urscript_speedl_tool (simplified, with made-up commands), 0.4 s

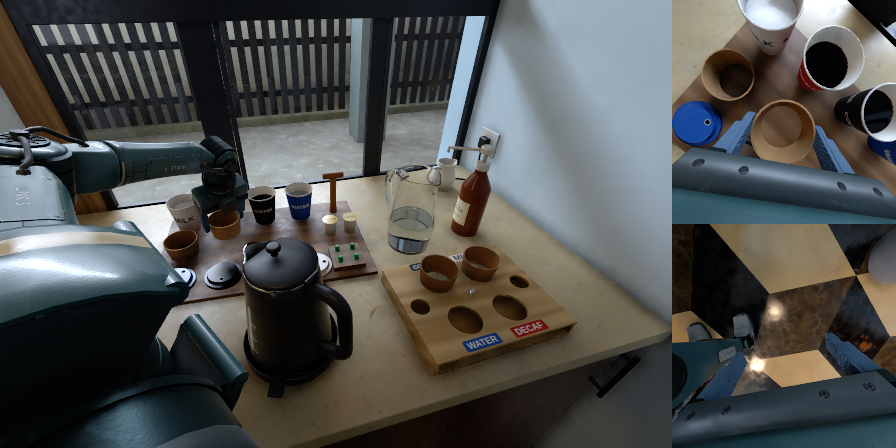R 302 934 -292, 1 100 -1, 73 -1 -68, 110. L -279 461 638, -21 94 27, 76 -1 65, 78. Base. Head 44 37. Camera 1421, 0 60 80, 100 0 0

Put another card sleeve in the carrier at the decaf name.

right: speedl(in_tool([0.000, 0.000, 0.000, 0.00, 0.00, 0.00]), a=5)
right: rq_move(0)
left: speedl(in_tool([-0.112, 0.102, -0.186, -0.14, -0.02, 0.41]), a=5)
left: rq_move(85)
set_base([0.000, 0.000, 0.000])
set_head([0.00, 0.00])
